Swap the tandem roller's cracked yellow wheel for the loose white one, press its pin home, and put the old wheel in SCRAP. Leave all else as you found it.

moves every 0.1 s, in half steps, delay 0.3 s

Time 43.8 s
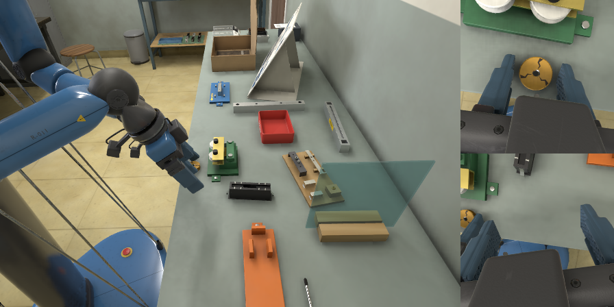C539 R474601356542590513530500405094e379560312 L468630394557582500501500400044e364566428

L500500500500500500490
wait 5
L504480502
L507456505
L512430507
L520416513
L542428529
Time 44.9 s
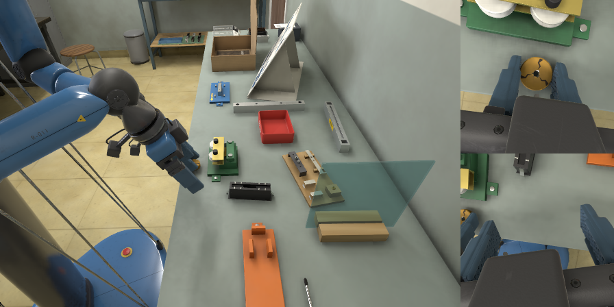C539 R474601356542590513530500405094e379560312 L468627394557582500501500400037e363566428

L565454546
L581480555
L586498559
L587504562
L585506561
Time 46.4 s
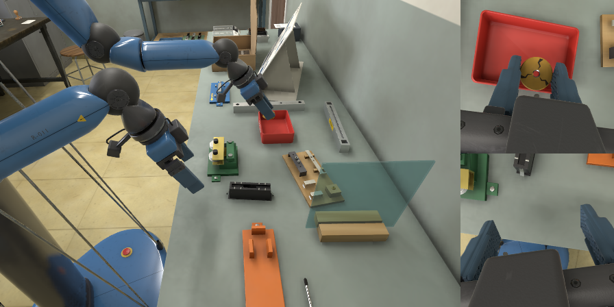C539 R474601356542590513530500405094e379560312 L528613436557582500501500400037e415552430

hold
hold
hold
L500518500
L501538498
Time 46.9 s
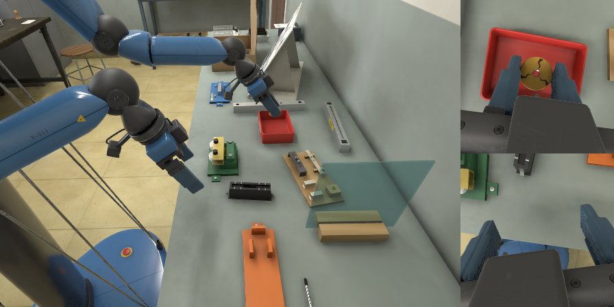C539 R474601356542590513530500405094e379560312 L530613437557582500501500400037e418550431

L501552498
L500558500
L498550499
L498532499
L498516499
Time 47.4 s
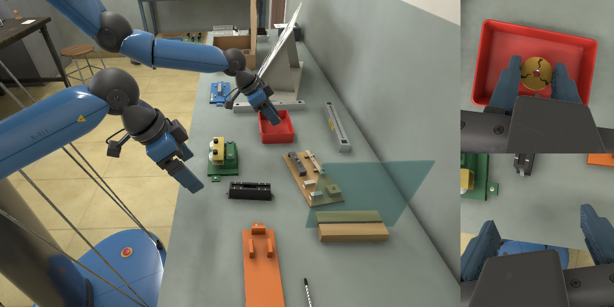C539 R474601356542590513530500405094e379560312 L530625437557582500501500400037e423547431

hold
hold
L500498500499500502511
hold
hold
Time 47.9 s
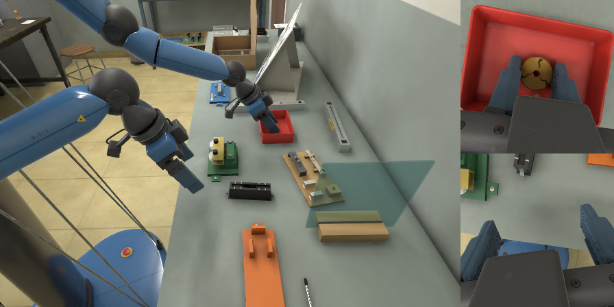C539 R474601356542590513530500405094e379560312 L530629437557582500501500400037e425545431

hold
hold
hold
L500498500
L500484500
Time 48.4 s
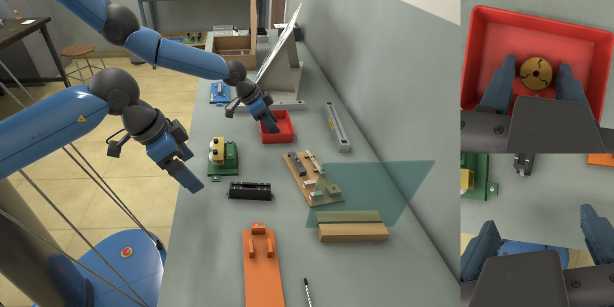C539 R474601356542590513530500405094e379560312 L530629437557582500501500400048e426544431

L500464500
L497442501
L489428500501500498540
L459438500500500500540
L431454498500500500540
L421468501500500500540
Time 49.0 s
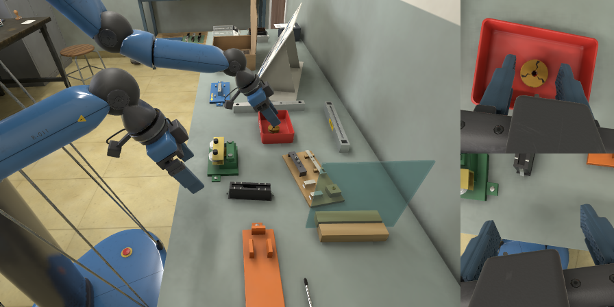C539 R474601356542590513530500405094e379560312 L530619437557582500501500400048e421548431

L424478500500500500529
L439488500
L461494500
L483498499
L496500498
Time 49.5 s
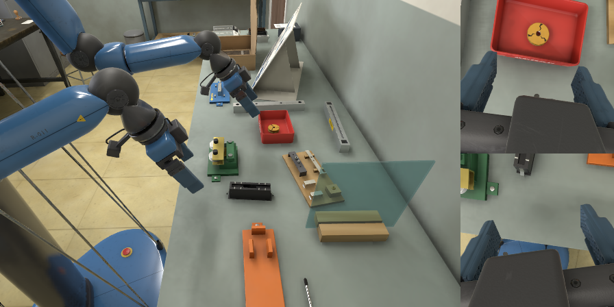C539 R474601356542590513530500405094e379560312 L510608437557582500501500400088e397561429

hold
L498500499
hold
hold
hold
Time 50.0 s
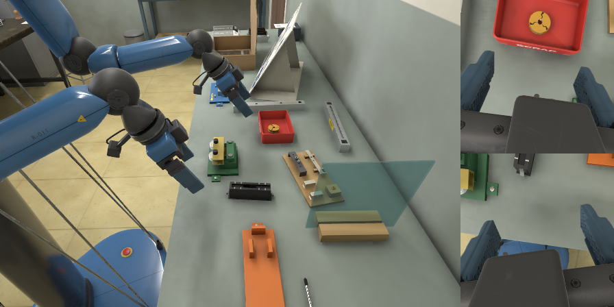C539 R474601356542590513530500405094e379560312 L508608437557582500501500400093e395562429

hold
hold
hold
hold
hold
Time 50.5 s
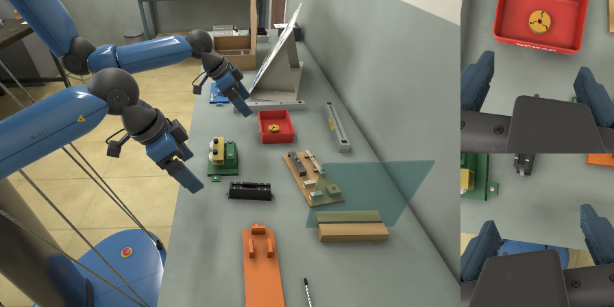C539 R474601356542590513530500405094e379560312 L508608437557582500501500400093e395562429

hold
hold
hold
hold
hold
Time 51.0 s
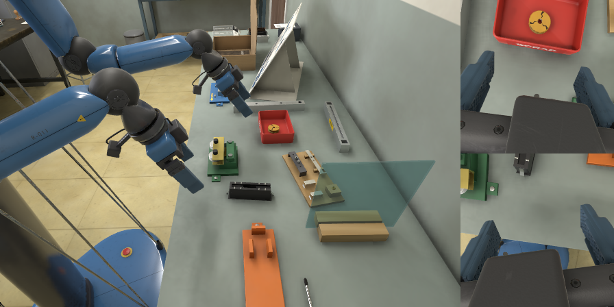C539 R474601356542590513530500405094e379560312 L508608437557582500501500400093e395562429

done
